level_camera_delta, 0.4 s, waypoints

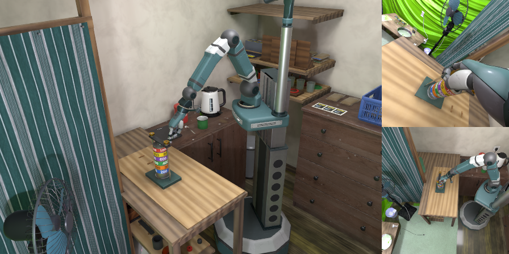R -108 830 1483, 8 100 5, -84 9 -54, 0, tips 33 78 95, 26 101 124, 5 40 64. Base. Camera 1116, -2 46 89, 100 5 0

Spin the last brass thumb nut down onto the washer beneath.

R475501496500502500500t500500500i504508498m500500501 B500500500
